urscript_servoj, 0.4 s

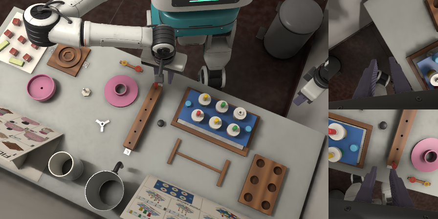R joints 115 42 -104 132 -74 80 -73, 309 -136 169, 1 1 -100, -35 -94 -1, 29. L joints 96 66 -89 113 95 -95 87, 409 310 163, 0 0 -100, 64 -77 0, 28. Torso joints 370. Base. Camera 728 -158 1185, -29 1 -96, 7 100 -1
servoj([2.0137, 0.7261, -1.8184, 2.3111, -1.2952, 1.3880, -1.2679]) # right
rq_move(198) # right
servoj([1.6833, 1.1557, -1.5499, 1.9804, 1.6609, -1.6641, 1.5213]) # left
rq_move(200) # left
set_torso([0.370])
set_base([0.000, 0.000, 0.0000])

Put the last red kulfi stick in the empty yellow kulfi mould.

servoj([1.9698, 0.8320, -1.8919, 2.3982, -1.4019, 1.3675, -1.2818]) # right
servoj([1.6836, 1.1552, -1.5505, 1.9831, 1.6592, -1.6646, 1.5242]) # left
set_base([0.000, 0.000, -0.0004])
